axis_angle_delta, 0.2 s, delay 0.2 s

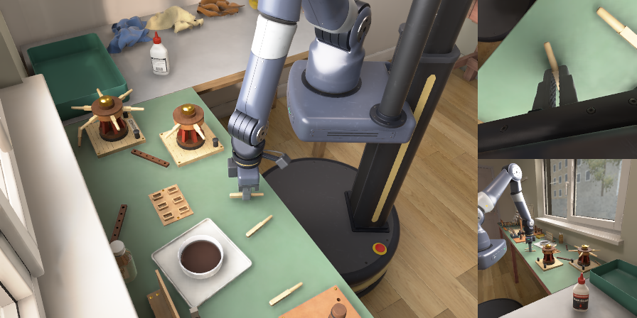R 289 296 22, 0 0 -100, -8 100 0, 8. Base. Camera 302 968 833, 1 -70 -72, -100 -2 1

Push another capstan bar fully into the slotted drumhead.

position: 0.9 -5.6 3.9; rotation: 0.25 0.01 -0.97 1.3; gripper: 0.0
base: 0.0 0.0 0.0
